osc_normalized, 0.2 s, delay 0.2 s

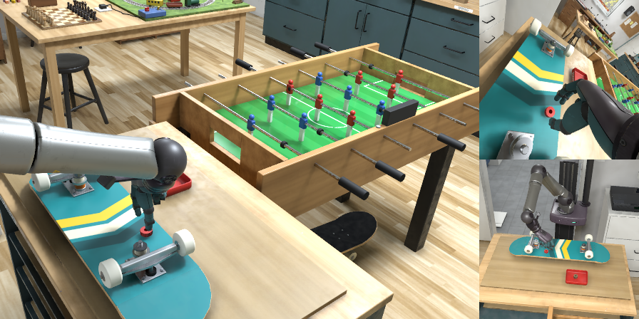R 546 -61 100, 0 0 -100, 19 98 0, 38, tips 15 20 125, 24 73 126, 6 73 126, -10 41 66, -21 39 59. Camera 196 -854 774, 51 69 -52, 82 -57 6

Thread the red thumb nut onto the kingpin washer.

[0.010, 0.004, -0.086, 0.000, 0.000, 0.000, 0.24, 0.000, 0.000, 0.000, 0.000, 0.000, 0.000, 0.000, 0.000, 0.000, 0.000, 0.000, 0.000, 0.000, 0.000, 0.000]
